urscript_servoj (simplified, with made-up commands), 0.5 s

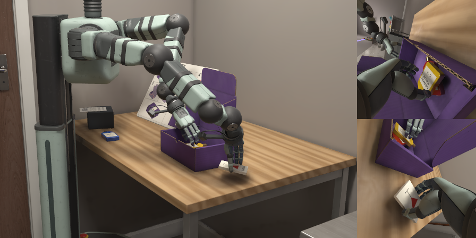R joints 90 30 -2 43 -56 -42 -71, 560 -324 803, 8 0 -100, 18 98 2, 53, tips 13 5 105, 17 71 105, 4 71 106, -10 64 102. L joints 103 -12 49 104 31 38 -52, 416 -115 816, 32 14 -94, -45 89 -3, 56, tips 12 -5 104, 18 -74 105, 3 -74 105, -11 -67 101. Torso joints 733. Base. Camera 471 -1714 1307, -6 97 -25, 100 6 1
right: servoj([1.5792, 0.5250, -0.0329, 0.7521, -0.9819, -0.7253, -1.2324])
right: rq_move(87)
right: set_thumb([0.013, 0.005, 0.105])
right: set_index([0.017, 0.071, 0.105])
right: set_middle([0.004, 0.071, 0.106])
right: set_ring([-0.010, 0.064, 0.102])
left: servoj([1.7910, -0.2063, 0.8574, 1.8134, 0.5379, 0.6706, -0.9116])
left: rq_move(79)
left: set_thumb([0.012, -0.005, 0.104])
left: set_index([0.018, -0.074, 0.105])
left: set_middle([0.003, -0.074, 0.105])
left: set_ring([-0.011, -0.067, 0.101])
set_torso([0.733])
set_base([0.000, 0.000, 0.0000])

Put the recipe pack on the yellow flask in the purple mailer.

right: servoj([1.5783, 0.5255, -0.0310, 0.7501, -0.9817, -0.7273, -1.2319])
right: rq_move(133)
right: set_thumb([0.014, 0.020, 0.103])
right: set_index([0.018, 0.061, 0.105])
right: set_middle([0.004, 0.066, 0.105])
left: servoj([1.9381, -0.1520, 0.9933, 1.9072, 0.6712, 0.5742, -0.8240])
left: rq_move(20)
left: set_thumb([0.012, 0.005, 0.104])
left: set_index([0.018, -0.083, 0.105])
left: set_middle([0.003, -0.083, 0.105])
left: set_ring([-0.010, -0.083, 0.102])
set_base([0.000, 0.000, -0.0002])
